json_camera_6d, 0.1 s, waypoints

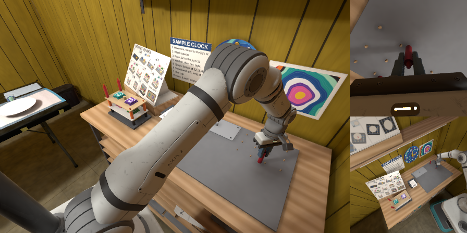R 382 163 722, 4 78 62, -98 14 -11, 16. Camera 660, -4 -78 -63
{"arm": {"position": [0.382, 0.163, 0.722], "rotation": [0.174, 0.607, -0.776, -0.984, 0.140, -0.111], "gripper": 0.016}}

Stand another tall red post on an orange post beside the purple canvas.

{"arm": {"position": [0.380, 0.154, 0.715], "rotation": [0.183, 0.615, -0.767, -0.982, 0.146, -0.117], "gripper": 0.000}}
